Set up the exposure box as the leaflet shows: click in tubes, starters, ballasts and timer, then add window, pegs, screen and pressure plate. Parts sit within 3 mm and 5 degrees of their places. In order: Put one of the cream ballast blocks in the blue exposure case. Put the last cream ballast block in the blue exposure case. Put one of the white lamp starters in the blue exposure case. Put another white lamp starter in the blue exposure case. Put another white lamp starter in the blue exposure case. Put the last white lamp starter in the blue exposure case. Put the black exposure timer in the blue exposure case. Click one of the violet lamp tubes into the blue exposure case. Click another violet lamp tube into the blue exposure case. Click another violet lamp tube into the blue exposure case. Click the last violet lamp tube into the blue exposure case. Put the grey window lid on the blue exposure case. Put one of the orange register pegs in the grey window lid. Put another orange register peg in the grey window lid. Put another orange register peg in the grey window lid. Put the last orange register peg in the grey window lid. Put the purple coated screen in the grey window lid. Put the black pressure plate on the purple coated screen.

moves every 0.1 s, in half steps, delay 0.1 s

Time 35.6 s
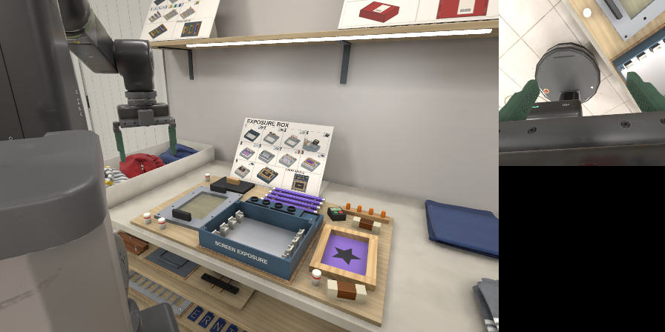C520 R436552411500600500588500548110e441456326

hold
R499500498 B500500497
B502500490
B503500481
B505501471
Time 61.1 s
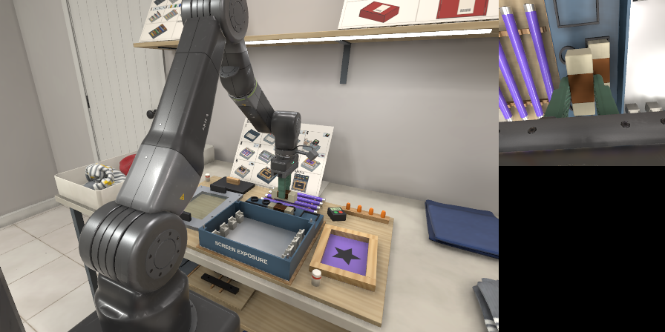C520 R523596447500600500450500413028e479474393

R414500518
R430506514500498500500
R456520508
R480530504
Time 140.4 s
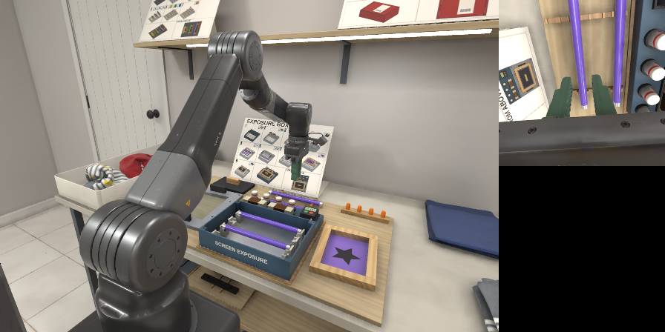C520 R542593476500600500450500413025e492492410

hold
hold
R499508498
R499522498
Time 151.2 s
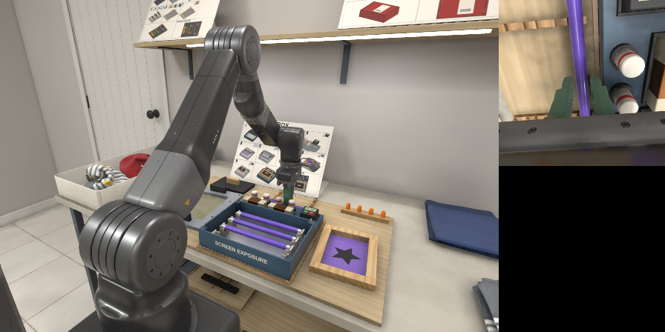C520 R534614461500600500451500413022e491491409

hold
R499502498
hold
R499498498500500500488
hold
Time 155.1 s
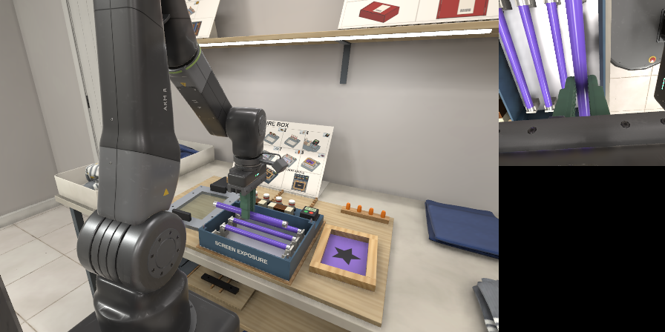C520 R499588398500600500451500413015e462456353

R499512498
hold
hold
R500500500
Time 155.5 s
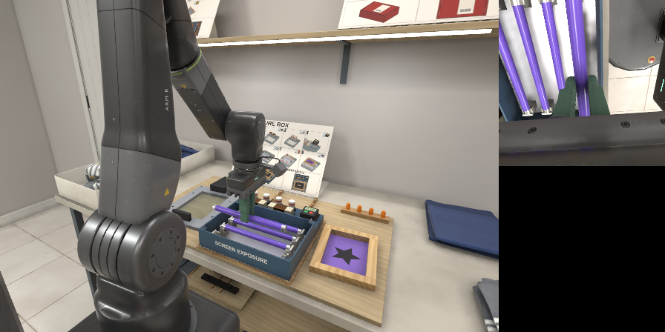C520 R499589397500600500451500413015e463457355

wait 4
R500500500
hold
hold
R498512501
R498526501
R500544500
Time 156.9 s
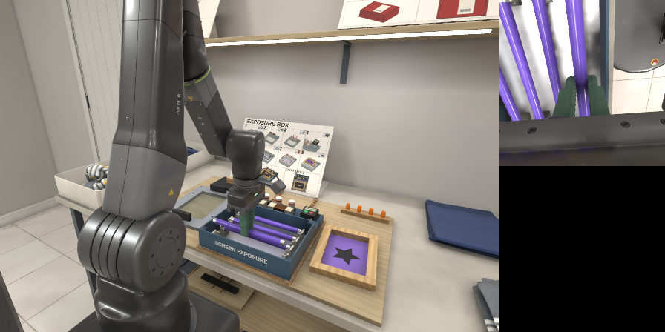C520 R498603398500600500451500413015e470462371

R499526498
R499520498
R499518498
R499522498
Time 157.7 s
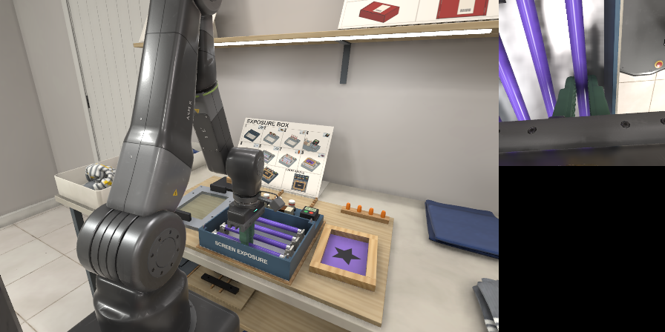C520 R498611398500600500451500413015e473465380

R500510500
R500506500
R500502500
R500498500
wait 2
R500498500500500500510
R500500500
hold
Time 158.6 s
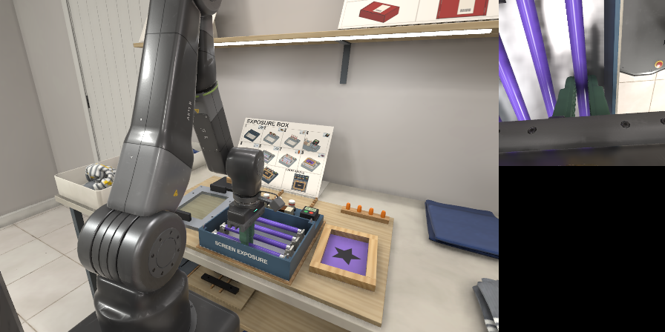C520 R498611398500600500451500413015e473465379

hold
hold
hold
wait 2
R499492498
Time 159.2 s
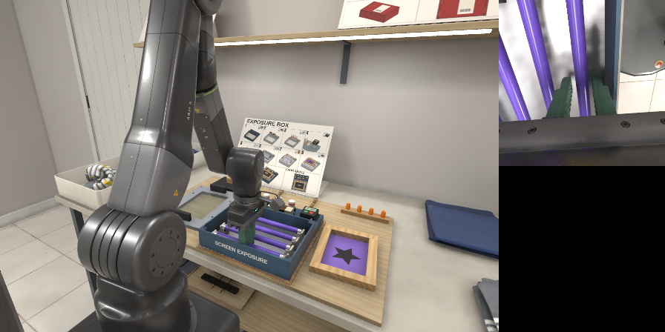C520 R498611398500600500451500413025e473465379

R497480502500500500497
R487460510
R474444519
R452444533
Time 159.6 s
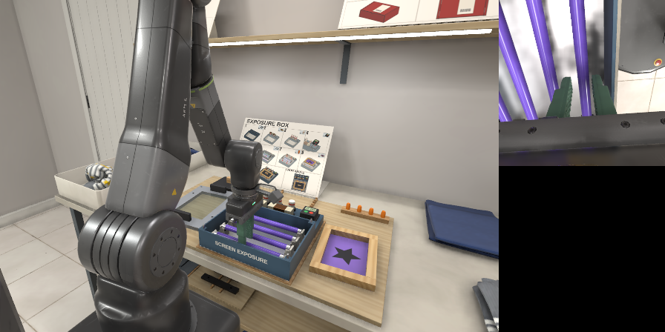C520 R496603400500600500451500413022e468461371

R435458548500498500500
R423476559500496500500
R418492562501496502500
R419500564501496502500
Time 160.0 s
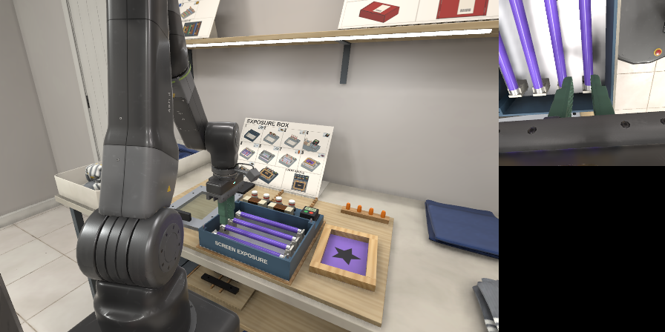C520 R480597412501600500453500412022e459460368

R419502564501496502500
R417500565501496502500
R416500563501496502500
R418506562500496500500
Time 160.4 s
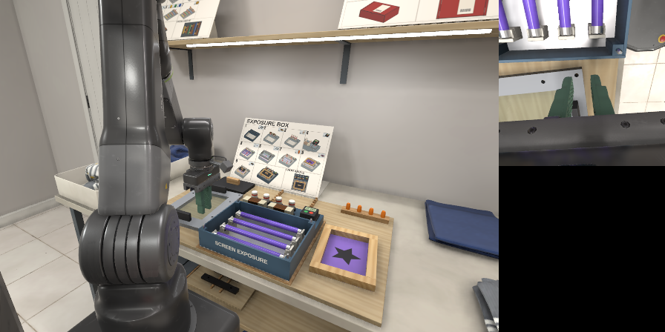C520 R462597426500600500455500411022e451462375

R420512563500496500500
R430526555
R444536543501498502500
R464530527
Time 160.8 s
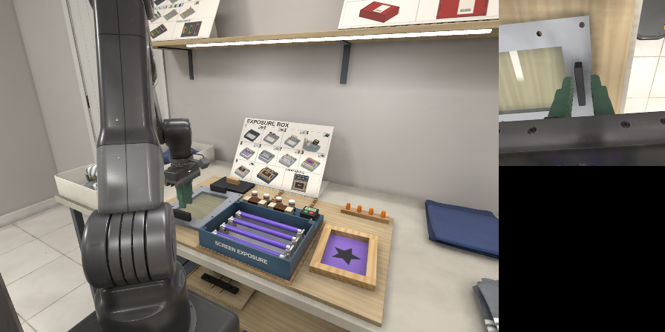C520 R447602438501600500457500410022e443467385

R482518512
R495508503
hold
hold
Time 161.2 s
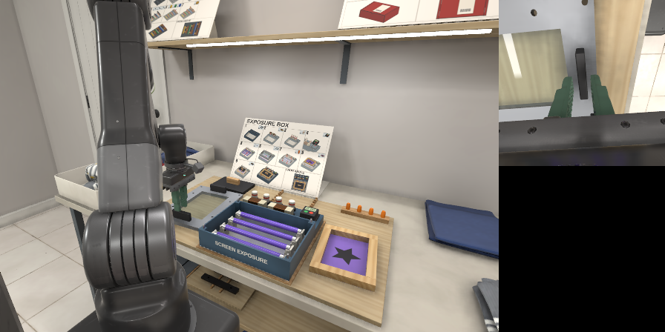C520 R445605440500600500457500410022e441469388

hold
hold
R503498496
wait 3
R501506497
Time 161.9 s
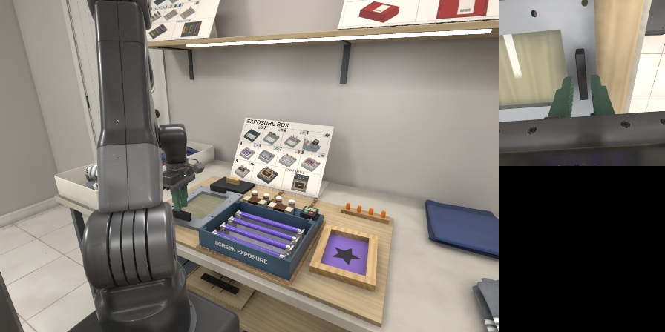C520 R445605439500600500457500410022e442469388

R501516497
R499530498
R499540498
R501534497
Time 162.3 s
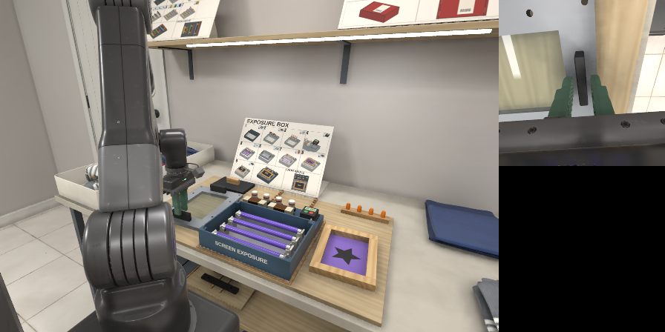C520 R445611439500600500457500410022e440472393

R502522499
R502508499
hold
hold
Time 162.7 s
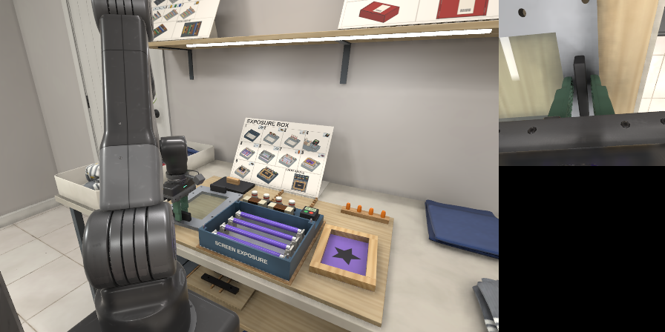C520 R445614439500600500457500410022e440474396

R501498497500500500479
hold
hold
hold
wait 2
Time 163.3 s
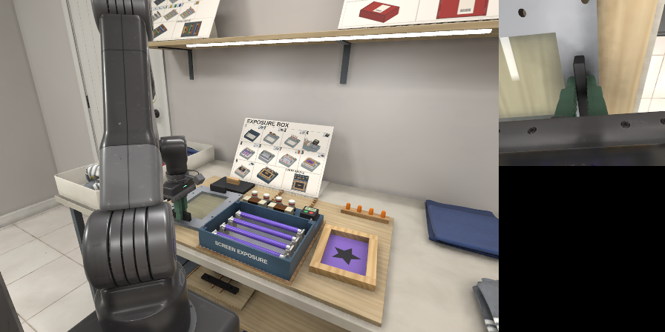C520 R445614439500600500457500410012e440473395

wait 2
R501492497
R501480497
R503456498503498501500
R510430497504494500500
R522412490503488498500
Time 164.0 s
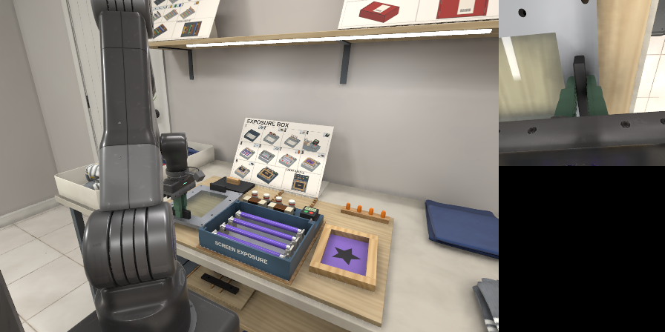C520 R445608439499600499459499409012e442469389

R534410483503480498500
R549414477503472498500
R563422469502468499500
R573442466502468499500
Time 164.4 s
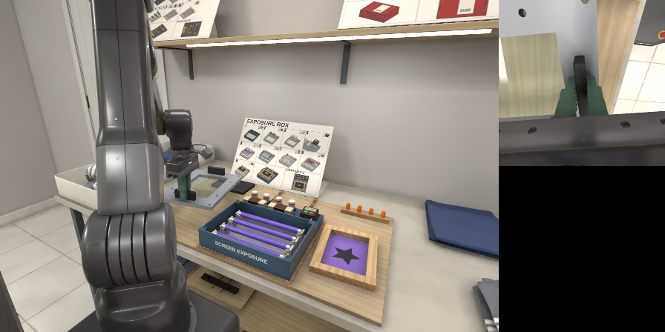C520 R453589435499600499475499403012e449461372

R576464464503466498500
R578484463503464498500
R578492463502466499500
R577498462502466499500
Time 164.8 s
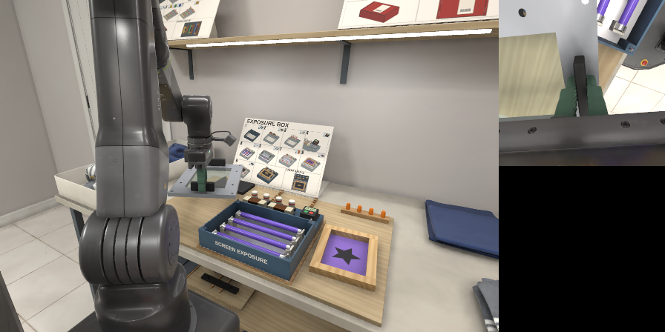C520 R469583427499600499501499400012e455458364

R576498464503466498500
R576498464503464498500
R577496462503464501500
R577496462503466501500
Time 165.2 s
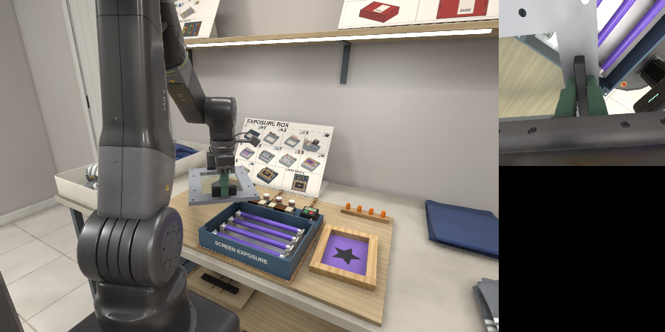C520 R486583419500600499528499404012e460458361

R576496464503466498500
R576498464503466498500
R576498464503464501500
R576496464503464501500
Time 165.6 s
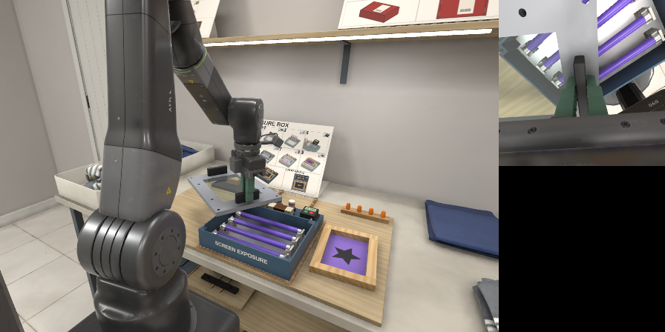C520 R503583411500600499552499415012e465458360

R576496464503466501500
R575498463503466501500
R574498464503466501500
R565496468502466499500
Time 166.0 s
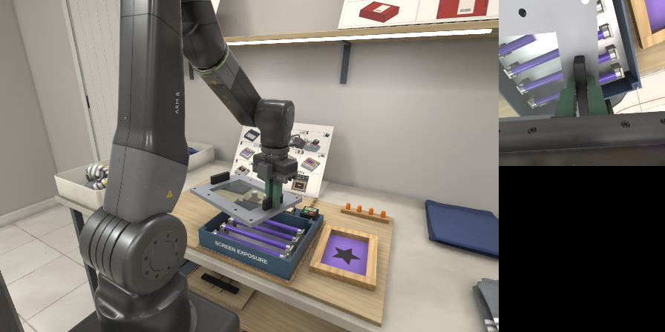C520 R519583403500600499574500432012e472459360

R556498473500470500500
R539502480501478502500
R524504489502486503500
R509508495503492501500
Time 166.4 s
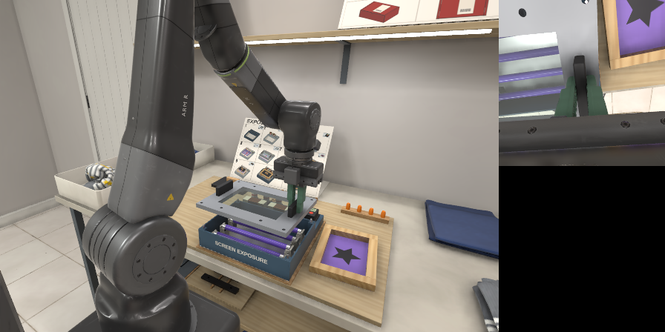C520 R531584398500600499586499448012e477460361

R501510497
R497506499
R497500499502500503500
R497498499503500505500
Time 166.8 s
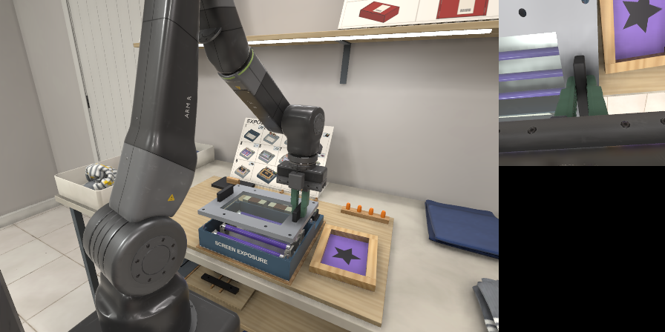C520 R531586398501600500587499451012e478460362

hold
hold
hold
hold
R496496500502500503500
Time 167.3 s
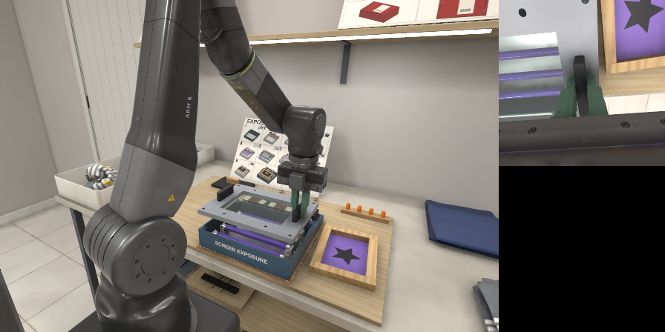C520 R531586398500600500587500451012e478460362

R494496501
hold
hold
hold
R497504499
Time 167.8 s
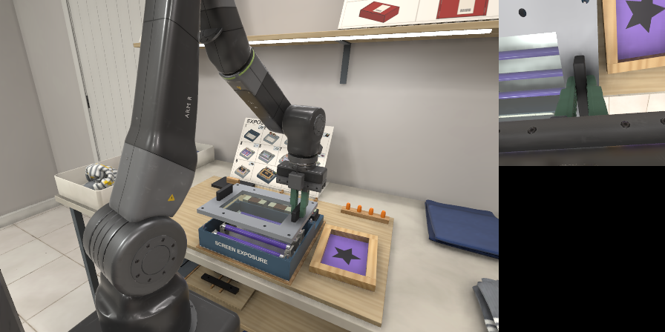C520 R531586398500600500587500451012e478460362

R497514499
R497526499
R497534499
R497532499
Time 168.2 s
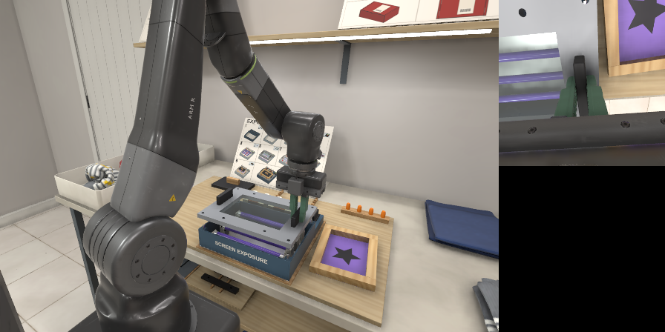C520 R531592398500600500587500450012e481462366

R498524501
R497516499
R497512499
R499510498
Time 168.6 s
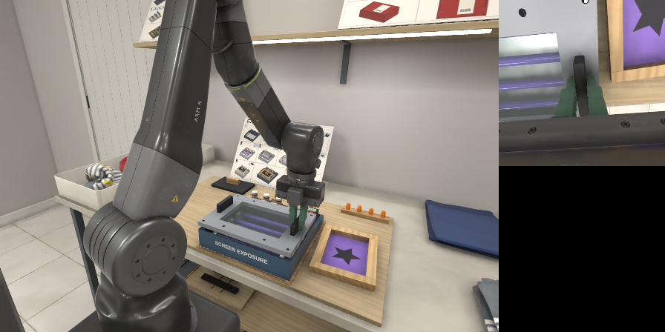C520 R531597398500600500587500451012e484464369

R497508499
R497506499
R497504499
hold
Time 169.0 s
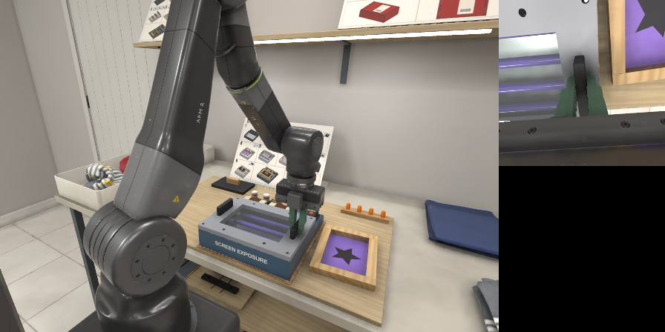C520 R531599398500600501587500451012e485464370

hold
R497502499500500500510
R497500499500500500508
hold
hold
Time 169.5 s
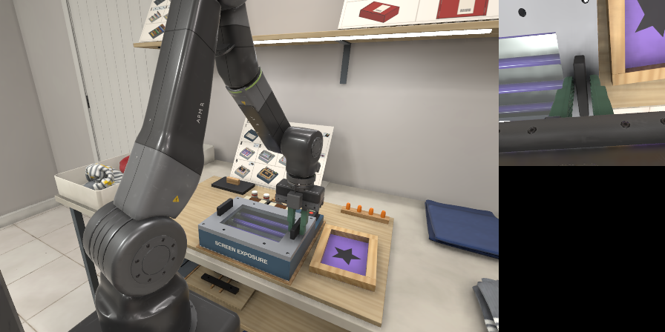C520 R531599398500600500587500451020e485465370

hold
hold
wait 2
R499488498
R500476500
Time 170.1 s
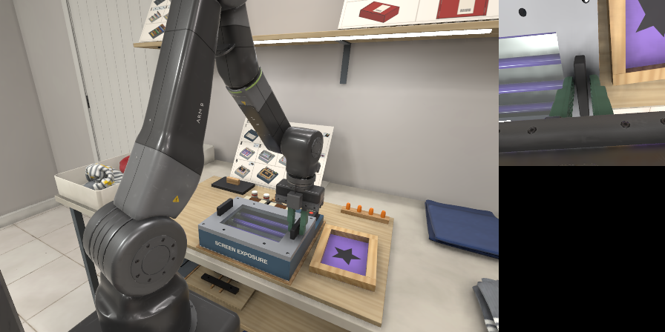C520 R531598398500600500587500451020e484464370

R504460503
R511450508498500501504
R530458520
R552478535500500500500
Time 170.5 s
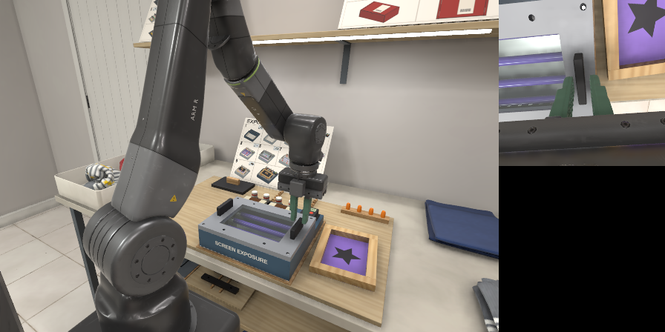C520 R534589400500600500587500451020e482462366

R571492550
R582498557
R586500560
R587500562
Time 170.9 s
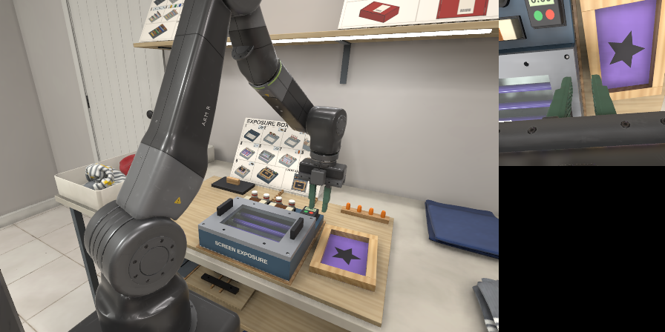C520 R551588412499600500587501451024e492469375

R587498562
R589498561
R588500559
R586504560
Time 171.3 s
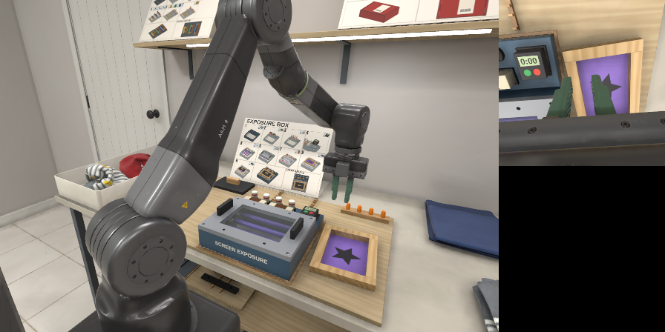C520 R570588425499600500587501451024e505479384

R583512559
R582526557
R579542555
R572552551
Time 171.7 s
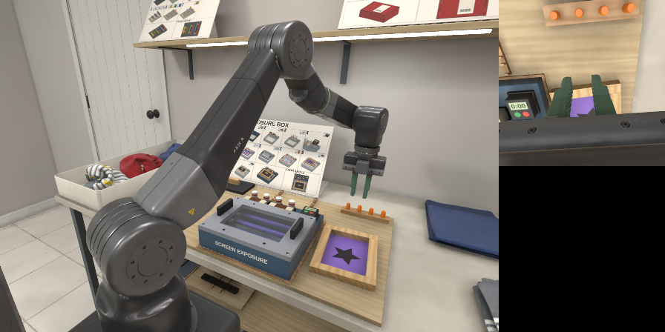C520 R589594438499600500587501450024e517496394

R565556546
R556554540
R538538527
R519518514
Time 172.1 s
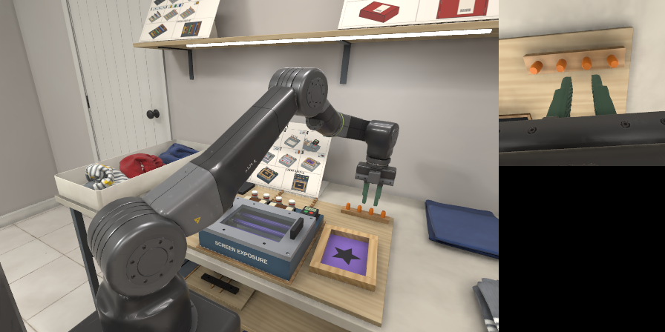C520 R601605446499600500587501451024e527514401

R505504504
hold
hold
hold
hold
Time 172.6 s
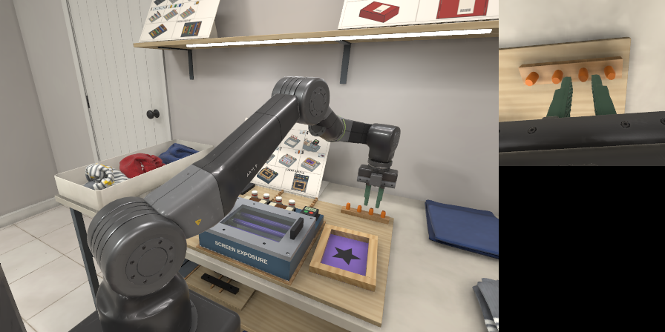C520 R602606447500600500587500451024e527515402

hold
R497496499
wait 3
R500504500
R502510499
R501524497
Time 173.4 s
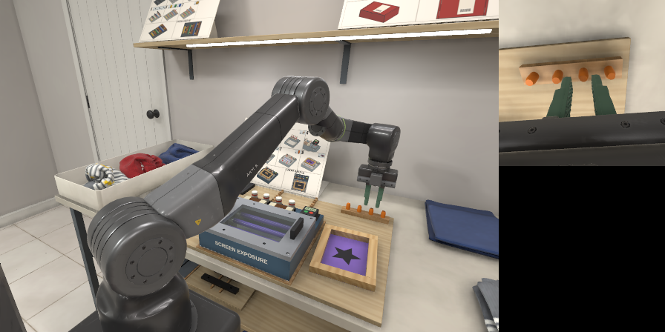C520 R602607447500600500587500451024e528516402

R499532498
R497530499
R497516499
R497504499
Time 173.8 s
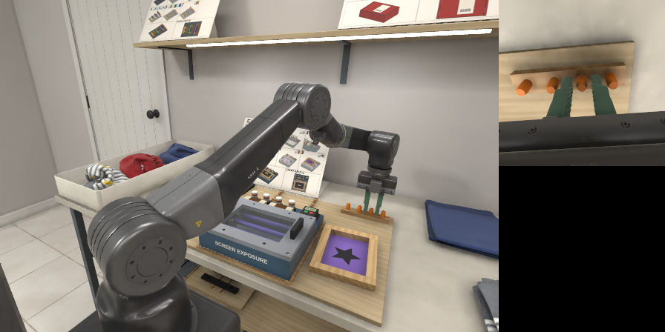C520 R602613447499600500587500451024e529519403

R497500499
R497498499500500500486
R497498499
hold
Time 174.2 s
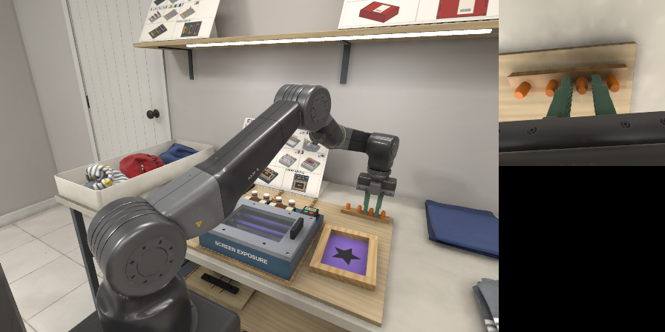C520 R602613447499600500587501451022e529519403

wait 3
R497498499500500500496
hold
hold
R497490499
R497478499
R494452497
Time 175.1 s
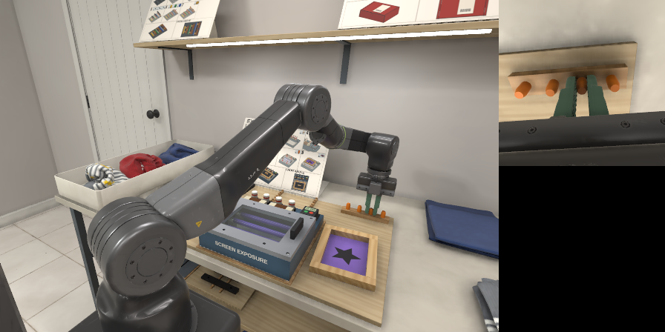C520 R602612447499600500587501451013e529518403

R483430494
R461420487
R438424479
R416444473
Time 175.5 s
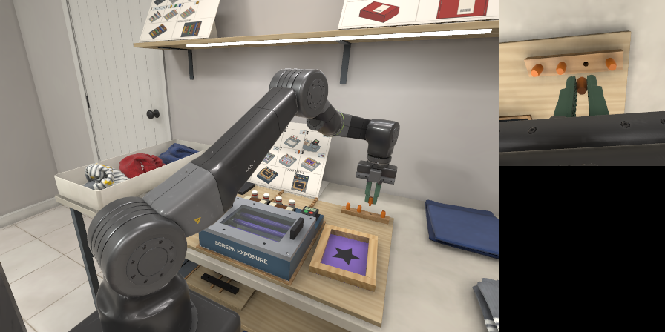C520 R597598445500600500587500450013e522504398

R402468468
R398488465
R395494464
R395498464
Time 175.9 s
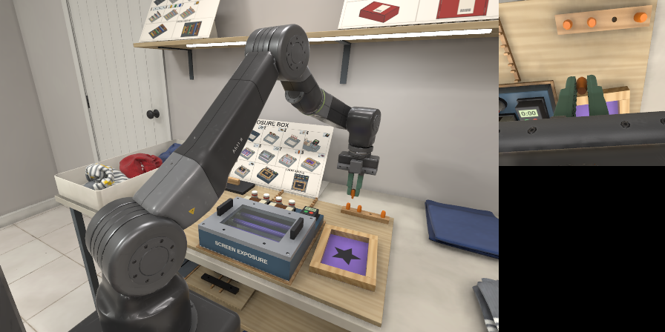C520 R577592438500600500587500451013e508486392

R395498464
R395498464
R395498464
R395498464
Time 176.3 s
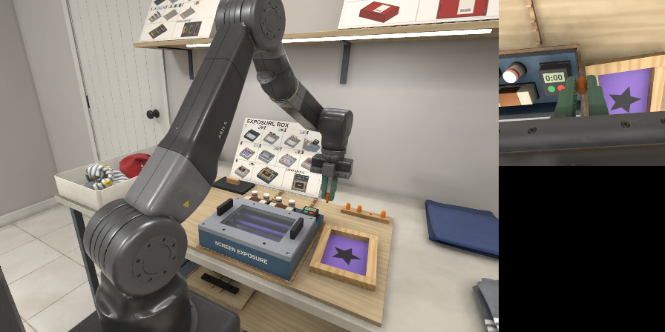C520 R554592431500600500587500450013e495475386

R400498464500500500500
R412498469
R427500476
R453502485
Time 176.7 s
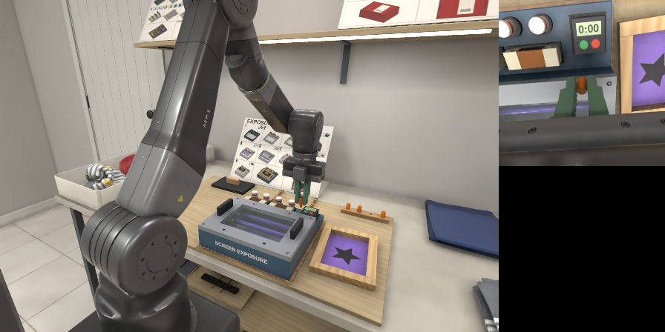C520 R534592424500600500587500451013e484468380

R476504490
R491508496
R497510499
R499508498
